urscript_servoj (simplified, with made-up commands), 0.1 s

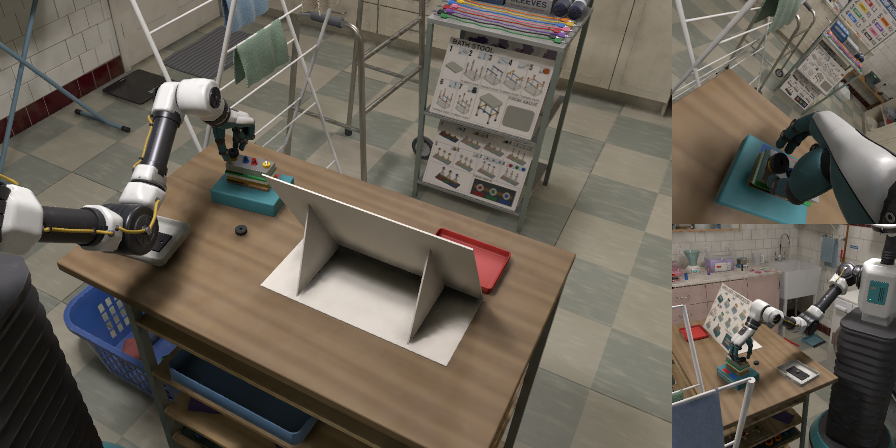R joints 42 16 80 5 -85 13, 618 -379 128, -1 0 -100, 95 -32 -1, 36, tips 15 21 124, 24 72 125, 7 72 125, -10 40 66, -21 39 60. Torso joints 360. Base. Camera -614 -804 993, 75 11 -65, 14 -99 -1
servoj([0.7387, 0.2809, 1.3878, 0.0873, -1.4825, 0.2277])
rq_move(159)
set_thumb([0.015, 0.021, 0.124])
set_index([0.024, 0.072, 0.125])
set_middle([0.007, 0.072, 0.125])
set_ring([-0.010, 0.040, 0.066])
set_little([-0.021, 0.039, 0.060])
set_torso([0.360])
set_base([0.000, 0.000, 0.0000])

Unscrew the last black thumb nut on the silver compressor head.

servoj([0.7391, 0.2823, 1.3881, 0.0884, -1.4824, 0.2274])
rq_move(184)
set_thumb([0.015, 0.026, 0.124])
set_index([0.024, 0.067, 0.125])
set_middle([0.007, 0.068, 0.125])
